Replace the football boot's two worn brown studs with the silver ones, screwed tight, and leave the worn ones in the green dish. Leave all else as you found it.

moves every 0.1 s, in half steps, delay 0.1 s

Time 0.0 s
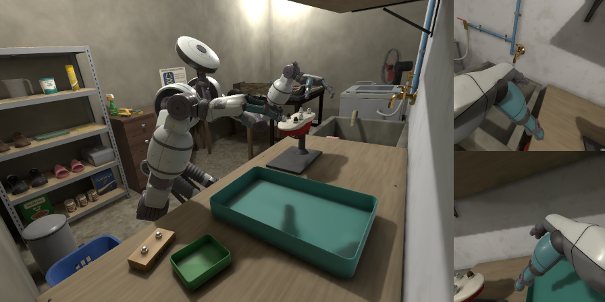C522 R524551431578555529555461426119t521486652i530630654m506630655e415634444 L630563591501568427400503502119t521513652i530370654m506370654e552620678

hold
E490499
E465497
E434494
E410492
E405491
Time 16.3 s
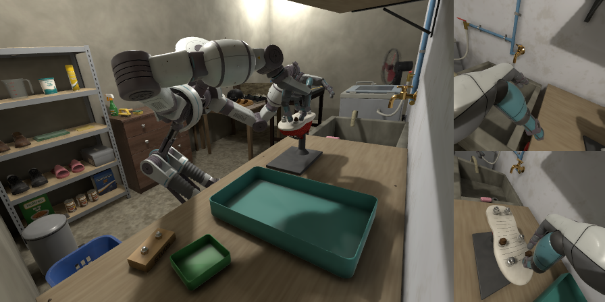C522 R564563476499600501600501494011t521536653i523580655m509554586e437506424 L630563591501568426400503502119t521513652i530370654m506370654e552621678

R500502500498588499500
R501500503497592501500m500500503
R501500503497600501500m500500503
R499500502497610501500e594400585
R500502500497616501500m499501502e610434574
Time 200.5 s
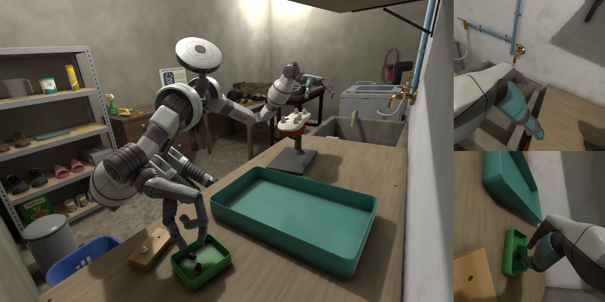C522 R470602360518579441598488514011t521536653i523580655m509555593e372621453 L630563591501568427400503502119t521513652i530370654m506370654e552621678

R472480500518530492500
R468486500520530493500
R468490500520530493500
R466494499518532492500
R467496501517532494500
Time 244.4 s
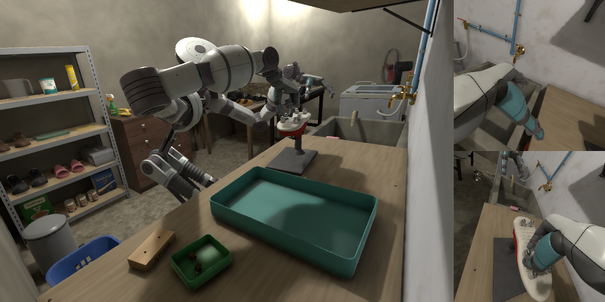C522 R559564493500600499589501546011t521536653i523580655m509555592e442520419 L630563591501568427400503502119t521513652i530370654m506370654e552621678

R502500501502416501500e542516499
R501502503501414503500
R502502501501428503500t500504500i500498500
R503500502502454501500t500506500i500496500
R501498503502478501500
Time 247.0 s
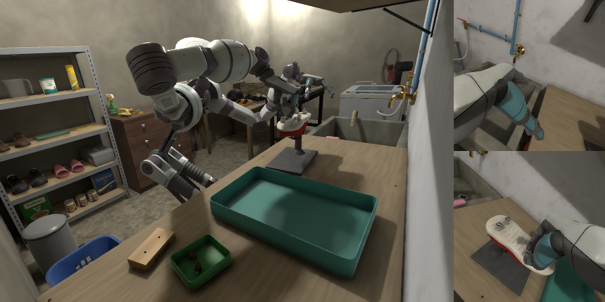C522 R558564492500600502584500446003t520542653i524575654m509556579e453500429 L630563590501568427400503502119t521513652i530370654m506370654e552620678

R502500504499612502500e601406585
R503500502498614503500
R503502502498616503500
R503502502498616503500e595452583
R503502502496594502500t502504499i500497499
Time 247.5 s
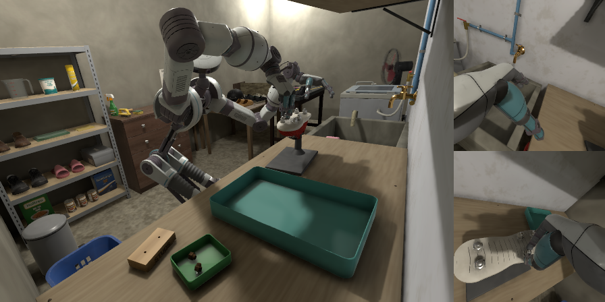C522 R558564493501600502511502401003t520542653i524574654m509556579e471483445 L630563591501568427400503502119t521513652i530370654m506370654e552620678

R504502500498556503500t500499500i500499500
R503500499499512502500i500501500
R501500498499474502500t500499500e490508485
R499500497499438502500t501499500i500501500
R499500497500408500500t501499500i500502500
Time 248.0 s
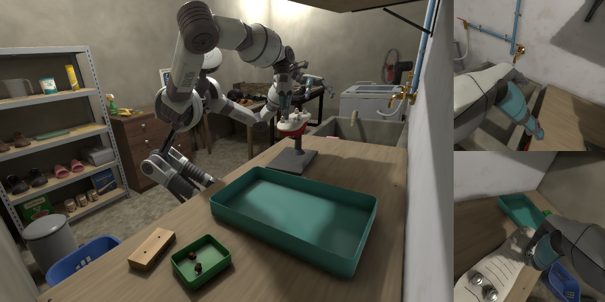C522 R558564493500600500480500402005t519540653i524576654m509556579e478481450 L630563591501568426400503502119t521513652i530370654m506370654e552620678

R499498497500392500500t500497500e417548424
R497498498499386497500
R499498497499386497500i499500500
R499498497501390498500i500499500e402594417
R501498498501394498500t501499500i500501500m500500502
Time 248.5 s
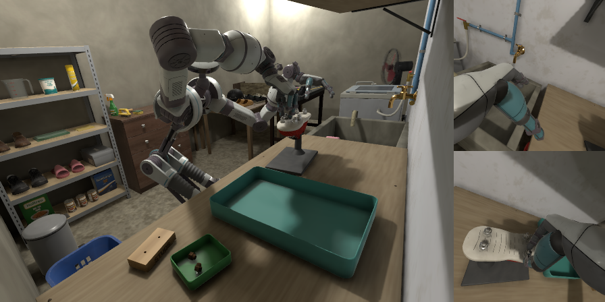C522 R558564492499600499569500427009t520537653i524577654m509556579e456497431 L630563591501568426400503502119t521513652i530370654m506370654e552621678

R501500498501400498500m500501505
R501500498501406498500i499502500m500499506e437588454
R500500500503410499500t501500500m500499510
R503500499503414499500
R503500499503418499500m500500506
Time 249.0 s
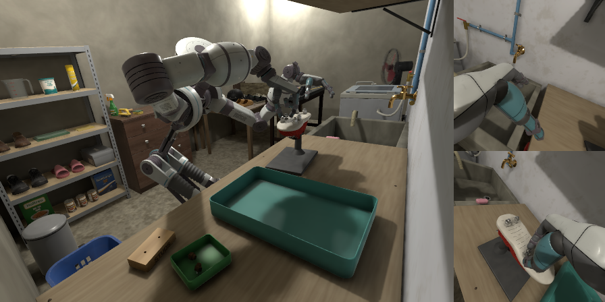C522 R558564493499600499600501496011t521536653i523579654m509555586e443514421 L630563591501568426400503502119t521513652i530370654m506370654e552621678

R503498499503420499500e496540486
R502500501503420499500m500500502
R503500499502420501500
R503500499502418501500
R502500501502416501500i500501500e554510504
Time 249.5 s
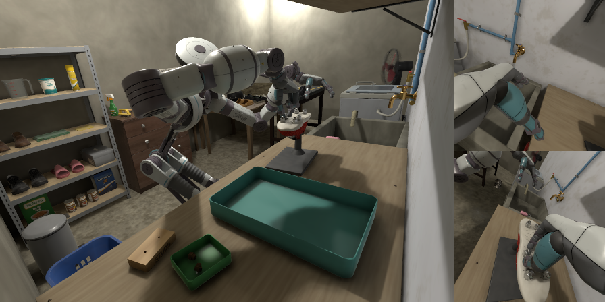C522 R559564493500600499577501563010t521536653i523579654m509555592e444522418 L630563591501568427400503502119t521513652i530370654m506370654e552621678

R501500503502426501500t500503500i500499500
R502500501501452503500t500505500i500497500
R502498501501478503500
Rt500504500i500497500
R497500501502498501500t500503500i500497500
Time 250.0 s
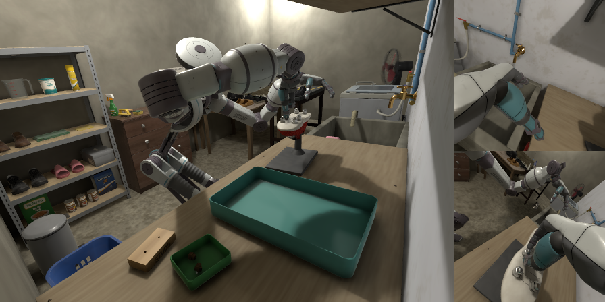C522 R559564493500600500536500593005t521540653i523577654m509555593e454523419 L630563591501568427400503502119t521513652i530370654m506370654e552621678

Rt500499500i500496500
R500500500t501502499i500499499
Rt502506498i501495498m500500496
Rt501505499i500498499
R500500500500510500500m500500496
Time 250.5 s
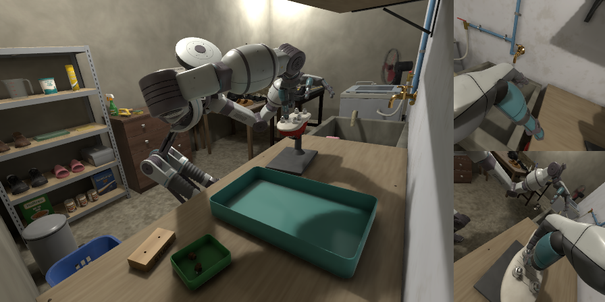C522 R559564493500600500535500594003t521542653i524576654m509555591e454523420 L630563591501568427400503502119t521513652i530370654m506370654e552621678

R500500500500532500500m500500496
R500500500500556500500i500497499m500500496
R498498499500572500500m500500496
R498498499500578500500t501505499i500496499m500500496e452496495
R500498500501580498500t502506499i501495499m500500496
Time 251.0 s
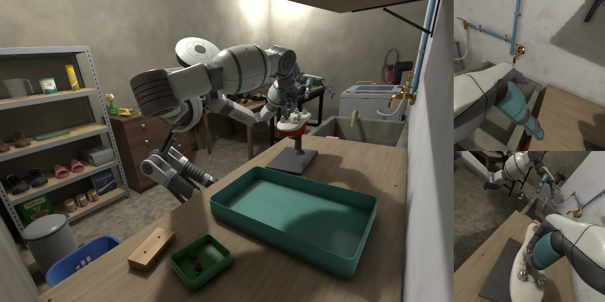C522 R559564493499600500570501571003t521542653i524576654m509555584e444522419 L630563591501568426400503502119t521513652i530370654m506370654e552621678

R499500502499580497500t502507498i501494498m500500496
R499498502499580497500
R499498502499580497500t502508498i501494499m500501498e498468511
R499498502500582500500
R501500503500582500500m500501499
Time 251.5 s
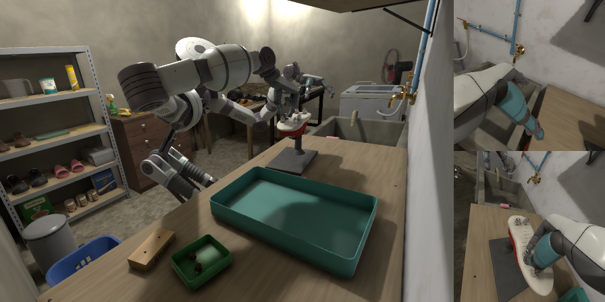C522 R558564492500600501600500508003t520542653i524575654m509556580e441515421 L630563591501568427400503502119t521513652i530370654m506370654e552620678

R501500503498588499500e545430533
R501500503498592499500
R502500504497598501500
R502500504499606502500e593398575
R504502505499610502500
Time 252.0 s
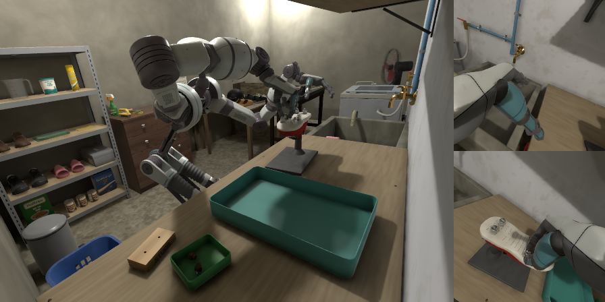C522 R558564492500600502580501440004t520541653i524574654m509556579e452499429 L630563590501568427400503502119t521513652i530370654m506370654e552621678

R505502503498614503500
R503502502498616503500t505509498e604434591
R503502502498616503500
R504502500498598503500t503505499i500497499
R504502500498562503500t499500500i500499500
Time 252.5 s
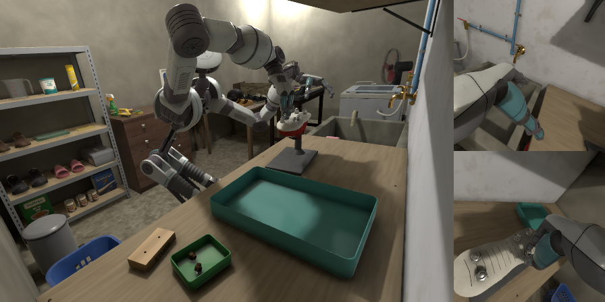C522 R558564493502600502493502400003t519542653i524574655m509556579e475481449 L630563591501568427400503502119t521513652i530370654m506370654e552621678

R503502499498516503500t499499500i500501500e519498511
R499500497499476502500t499498500
R499502497499442502500t500498500i500501500
R498500499500412500500i500502500e442530445
R498498499500392500500t501497500i500503500
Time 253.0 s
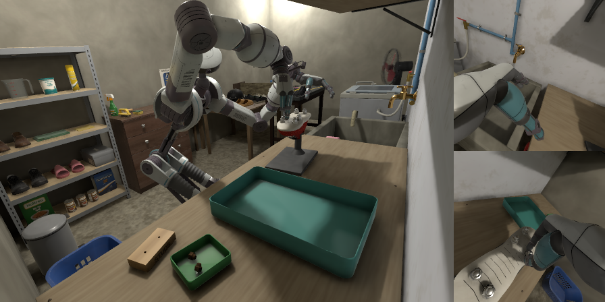C522 R558564493500600500486500401006t518539653i524575655m509556579e477479451 L630563591501568427400503502119t521513652i530370654m506370654e552621678

R499498497498384499500
R499498497499386497500e401582412
R500498500501390498500
R499500497501394498500m500499505
R501498498501400498500t501500500i499501500m500500507
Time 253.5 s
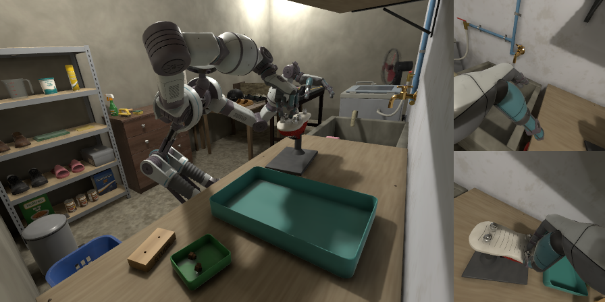C522 R558564493499600500574501432011t519536653i524578655m509556579e456496432 L630563591501568426400503502119t521513652i530370654m506370654e552621678

R500498500501404498500t502500500m500500507e435594448
R503498499503410499500i499501500m500500504
R501500498503414499500m500500503
R503498499503416499500m500500503
R503500499503418499500
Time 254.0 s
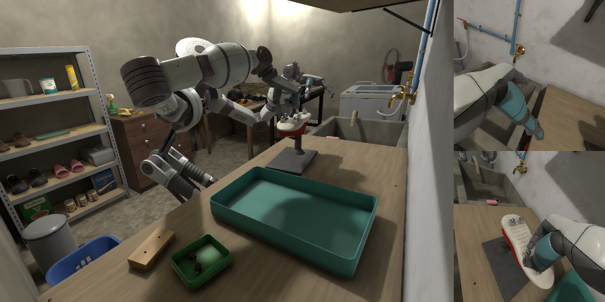C522 R559564493499600499600501509011t521536653i523579655m509555587e442515420 L630563591501568426400503502119t521513652i530370654m506370654e552621678

R503500499503420499500m499500503
R503500499502420501500e527528493
R502500501502418501500m500500502
R502502501502416501500m500499502
R502500501502424501500t500503500i500498500m500499502
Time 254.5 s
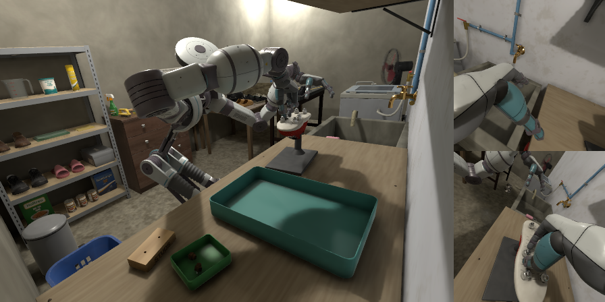C522 R559564493500600499568501573011t521536653i523580655m508555591e446522418 L630563591501568427400503502119t521513652i530370654m506370654e552620678

R502500504501450503500t500506500i500496500
R501500503501476503500
Rt500505500i500495500
R498498499502498501500t500501500i500499500
Rt501504499i501496499m500500498
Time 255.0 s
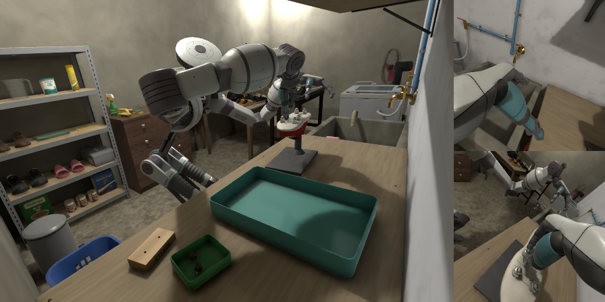C522 R559564493500600500536500593004t521541654i524576655m508554593e454522420 L630563591501568427400503502119t521513652i530370654m506370654e552621678

Rt501505498i501495498m500499496
Rt501507498i501493498
Ri501493498m500500496
R500500500500508500500m500500496
R500500500500530500500m500500496
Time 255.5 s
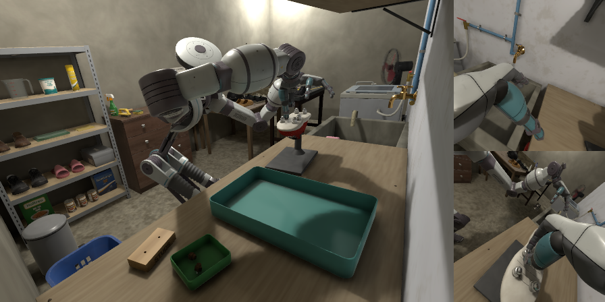C522 R559564493500600500536500593002t521542653i524575655m508554588e453522420 L630563591501568427400503502119t521513652i530370654m506370654e552621678

R500498500500552500500t501507498m500500496
R498498499500570500500m500500496
R498498499501578498500t502508498i501493498m500500496e454500496
R500498500501580498500t502509498i501492498m500500496
R499498502501580498500m500501497
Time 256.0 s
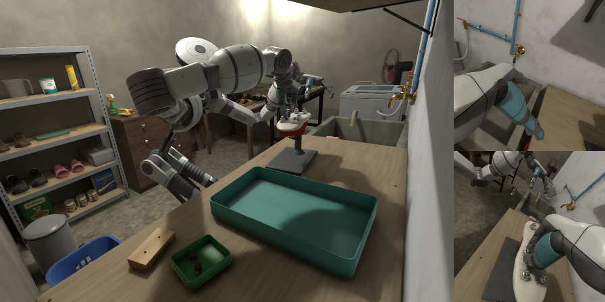C522 R559564493499600501579500562002t521542653i524575655m509554582e443521419 L630563591501568426400503502119t521513652i530370654m506370654e552621678

R499498502499580497500
R499498502498580499500m500502499
R499498502498580499500e513456517
R501500503498582499500
R501500503498586499500
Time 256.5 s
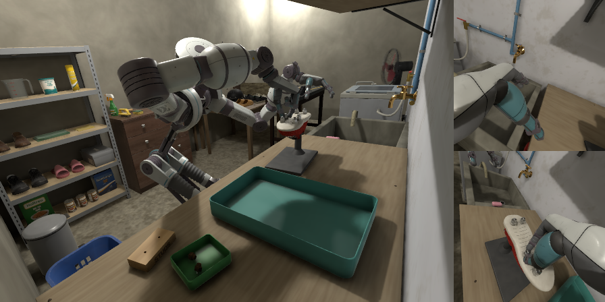C522 R558564492499600501600501502003t520542653i524574655m509556579e441514421 L630563591501568427400503502119t521513652i530370654m506370654e552621678

R501500503500592500500e559416546
R502500504499598502500
R503500502499604502500e593402575
R504500505497610501500
R505502503497614501500
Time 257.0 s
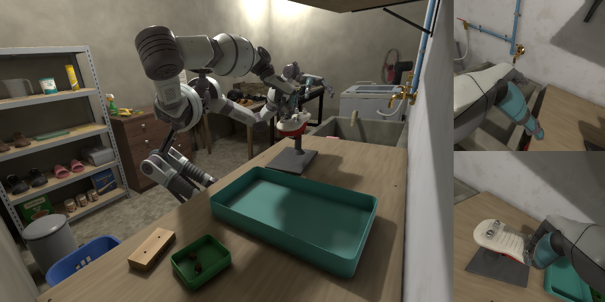C522 R558564492501600502561501421003t519541653i524574655m509556579e460489437 L630563591501568427400503502119t521513652i530370654m506370654e552620678

R503502502498616503500t506510497i501494498e604432591
R503502502500616504500
R504502500498600503500t503506499i500497499
R504502500498564503500t500501500i500499500
R503502499498522503500t499499500i501500500e521498515
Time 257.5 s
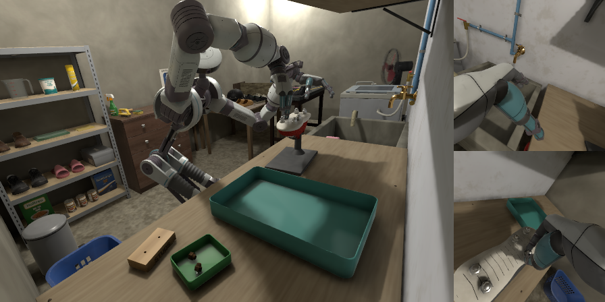C522 R558563493502600501478501402003t519542653i524574654m509556579e477478453 L630563591501568427400503502119t521513652i530370654m506370654e552620678

R501502498501480503500t500499500i500500499
R501502498499446502500t501498500i500501500
R500498500499418502500e447524448
R498498499500400500500t500496500i499504500
R498500496500392500500t500496500
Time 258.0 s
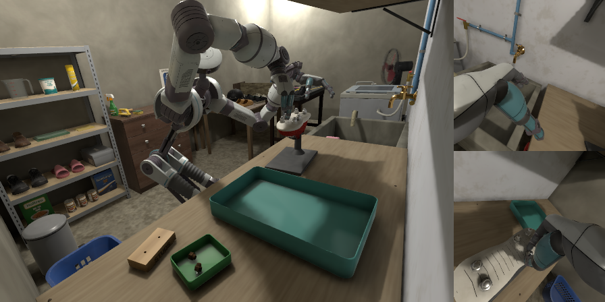C522 R559563493500600500509500400007t519539653i524576655m509556579e471482446 L630563591501568426400503502119t521513652i530370654m506370654e552621678

R498500496500390500500t500497500i500502500e407574413
R498500499501392498500
R501500498501394498500t501500500m500500502
R501500498501398498500t502500500i500501500m500498508
R501498498501408498500t503504500i500500501m500498514e433594444
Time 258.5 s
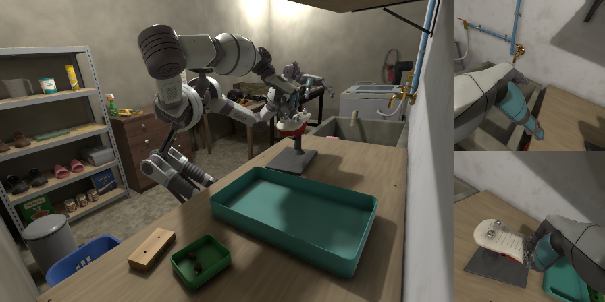C522 R559564493499600500581501442012t519535653i524578655m509556579e453498430 L630563591501568426400503502119t521513652i530370654m506370654e552621678

R501500498502438497500t502507500i500497501
R501500498502468497500i500496500
R502500501503488499500t501502499i500498499
R502500501502496501500t500505498i500496498m500500499
Rt501509497i501494498m500499496
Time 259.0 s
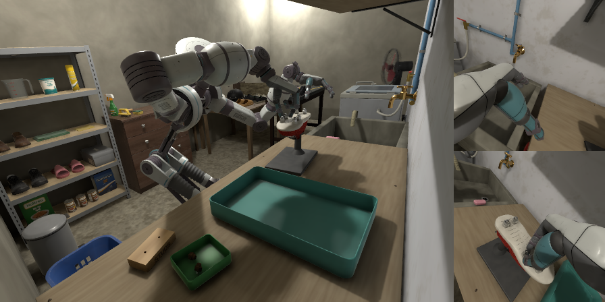C522 R559563493500600500599500487007t521538654i524575655m509554593e443511422 L630563591501568426400503502119t521513652i530370654m506370654e552621678

Ri501494499
Ri501495499m500500496
Rt501509498m500500496
R502500501500498500500t501507499i500496499
R499502502500492500500t500502500i500499500m500499501
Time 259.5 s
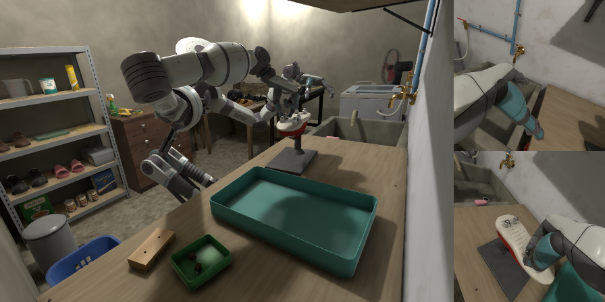C522 R559563493500600500599500487005t521539653i524573654m509554588e443511422 L630563591501568427400503502119t521513652i530370654m506370654e552621678

R497502505501484498500t500500499i500501500m500500503
R496502502499474497500t500499500
R497500501500468496500i500501500
R498498499500464496500t501498500
R500500500500462496500i500501500
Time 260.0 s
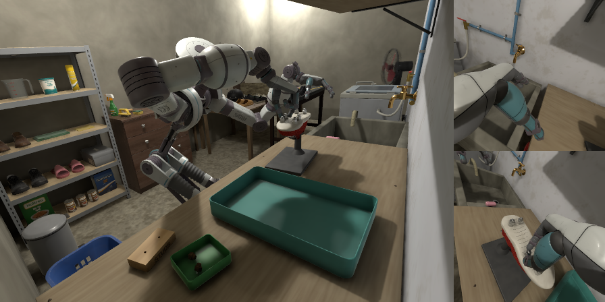C522 R558564493503600500600497507007t520537653i524575655m509554589e439517420 L630563591501568426400503502119t521513652i530370654m506370654e552621678

R500500500502462497500t500499500
R500500500502464497500t501503500i500499500m500501504
R500500500502472497500t500505500i500497500
R498500499501482498500t500505500
R498500499500496500500t500505500i500496500
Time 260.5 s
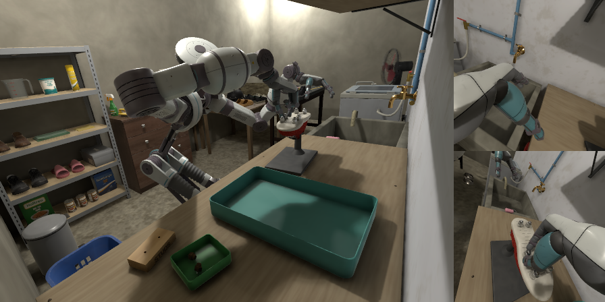C522 R558563493506600502593494536005t521539653i524574655m509554593e437522418 L630563591501568427400503502119t521513652i530370654m506370654e552621678

R500500500500506500500t501505499i501495499m500500499
R500500500502520501500t502516495i503483494m500500496
R500502500502530501500t503528489i505473488e502496501
R499500502500536500500t503530487i505470486m500500496
R500500500500538500500t504531487i505470486m500500496
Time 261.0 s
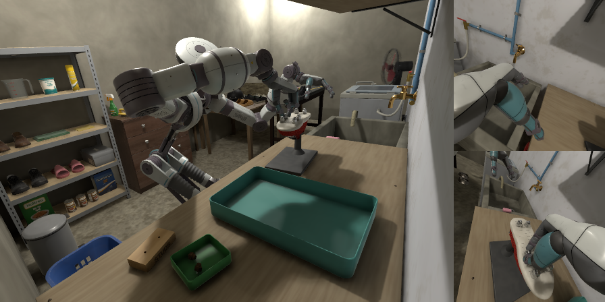C522 R558564493505600502597494523001t520542653i525572654m509555590e438520419 L630563591501568427400503502119t521513652i530370654m506370654e552621678

R500500500498538499500m500500496
R499498502498536499500t506530488m500500496
R499500502500536500500t507530488m500500496
R500500500500536500500
R500500500500536500500t509530488m500500496
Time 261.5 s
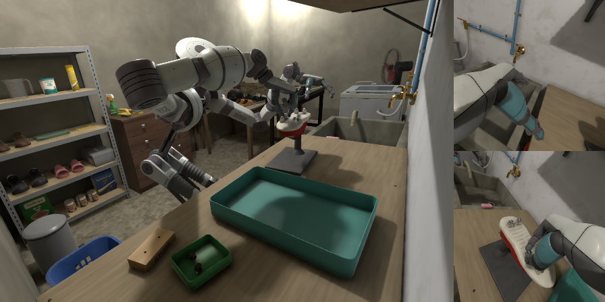C522 R558564493506600500599494489000t518543652i527572654m509555583e441513421 L630563591501568427400503502119t521513652i530370654m506370654e552621678

R500500500500536500500
R500500500500536500500
R500500500499536502500t511530488m500501498e533464519
R499500502499538502500
R499500502499538502500
